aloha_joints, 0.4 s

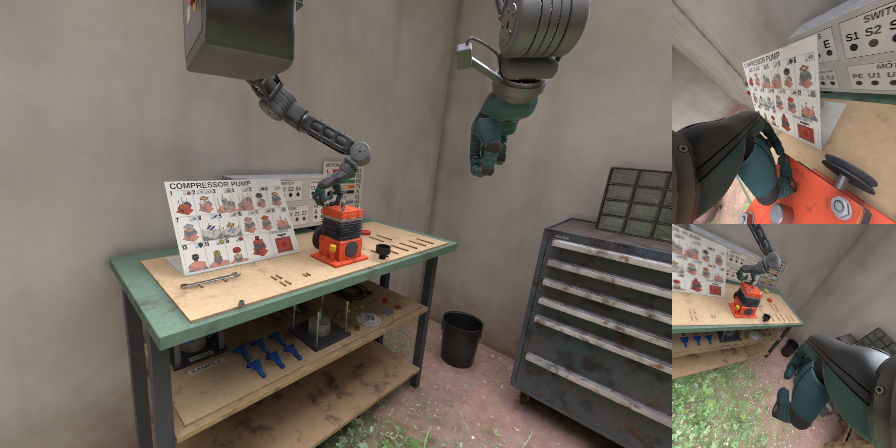R joints 116 -3 133 133 101 80 5, 295 -379 382, 0 1 -100, 65 76 0, 7, tips 17 31 106, 18 62 107, 7 44 74, -10 40 66. L joints 50 44 -86 86 79 -98 -151, 372 284 198, 0 1 -100, 96 -28 0, 7, tips 18 -31 106, 18 -62 108, 7 -44 65, -10 -42 58. Torso joints 700. Base. Camera -175 -735 425, 49 84 -24, 87 -49 6
[0.874, 0.768, -1.495, 1.507, 1.385, -1.716, -2.641, 0.07, 0.018, -0.031, 0.106, 0.018, -0.062, 0.108, 0.007, -0.044, 0.065, -0.010, -0.042, 0.058, 2.027, -0.047, 2.320, 2.319, 1.769, 1.388, 0.094, 0.07, 0.017, 0.031, 0.106, 0.018, 0.062, 0.107, 0.007, 0.044, 0.074, -0.010, 0.040, 0.066, 0.700, 0.000, 0.000, 0.000]

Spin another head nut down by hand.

[0.734, 0.910, -1.292, 1.485, 1.689, -1.435, -2.108, 0.06, 0.018, -0.032, 0.106, 0.018, -0.061, 0.108, 0.006, -0.044, 0.072, -0.010, -0.040, 0.064, 2.030, -0.049, 2.319, 2.321, 1.767, 1.389, 0.095, 0.06, 0.017, 0.031, 0.106, 0.018, 0.062, 0.107, 0.007, 0.044, 0.073, -0.010, 0.040, 0.066, 0.699, 0.000, 0.000, 0.000]
